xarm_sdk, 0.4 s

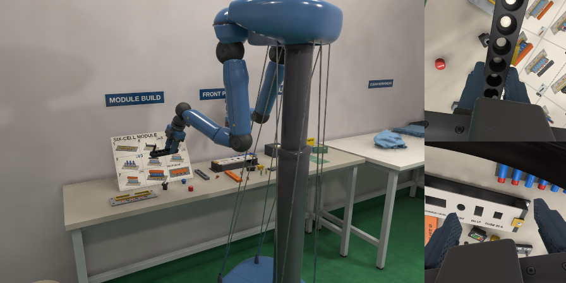R 483 -373 188, -9 3 -99, 4 -100 -4, 94. L 421 254 238, 42 5 -91, 91 -7 42, 28. Base. Camera -651 1223 645, 62 -75 -25, -77 -63 -1
right.set_servo_cartesian([483.3, -372.8, 187.6, -177.9, 5.3, 2.3])
right.set_gripper_position(850)
left.set_servo_cartesian([420.7, 253.9, 238.0, 155.4, -4.3, 87.6])
left.set_gripper_position(250)
base.move(0.0, 0.0, 0.0)

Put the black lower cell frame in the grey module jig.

right.set_servo_cartesian([471.5, -405.8, 138.7, -179.0, 3.2, -6.1])
right.set_gripper_position(507)
left.set_servo_cartesian([443.0, 281.3, 202.6, 160.7, -4.1, 83.0])
left.set_gripper_position(196)
base.move(-0.2, 0.1, 0.0)
